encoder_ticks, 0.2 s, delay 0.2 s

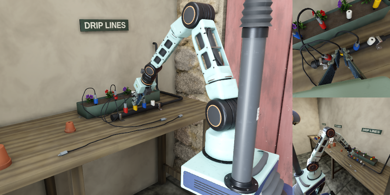R joints 25 24 10 110 -32 6 29, 634 -188 84, 62 -19 -76, -29 -96 0, 13. Torso joints 243. Base. Camera -280 740 471, 65 -71 -27, -75 -67 -2
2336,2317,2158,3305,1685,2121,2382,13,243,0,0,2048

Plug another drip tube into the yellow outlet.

2332,2314,2152,3309,1685,2114,2386,32,243,0,0,2048
